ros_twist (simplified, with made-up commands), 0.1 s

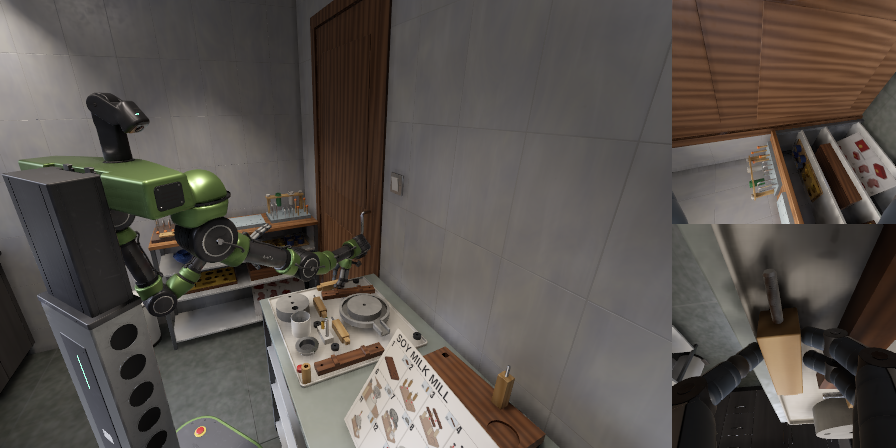R 703 -257 30, -29 24 -93, -65 -76 0, 30, tips 0 -25 145, 12 22 146, -12 23 146. L 598 58 187, 90 -28 -33, -30 14 -94, 126, tips 0 103 127, 12 -102 129, -12 -102 129. Base. Camera -405 -867 805, 82 45 -36, 48 -88 -1

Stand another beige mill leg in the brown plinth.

right_twist: {linear: {x: 0.000, y: 0.000, z: 0.000}, angular: {x: 0.00, y: 0.00, z: 0.00}}
right_gripper: {position: 0.013}
right_thumb: {thumb_x: 0.000, thumb_y: 0.000, thumb_z: 0.000}
right_index: {index_x: 0.000, index_y: -0.013, index_z: 0.000}
right_middle: {middle_x: 0.000, middle_y: 0.000, middle_z: 0.000}
left_twist: {linear: {x: 0.000, y: 0.000, z: 0.000}, angular: {x: 0.00, y: 0.00, z: 0.00}}
left_gripper: {position: 0.126}
left_thumb: {thumb_x: 0.000, thumb_y: 0.000, thumb_z: 0.000}
left_index: {index_x: 0.000, index_y: 0.000, index_z: 0.000}
left_middle: {middle_x: 0.000, middle_y: 0.000, middle_z: 0.000}
cmd_vel: {linear: {x: 0.000, y: 0.000}, angular: {z: 0.00}}
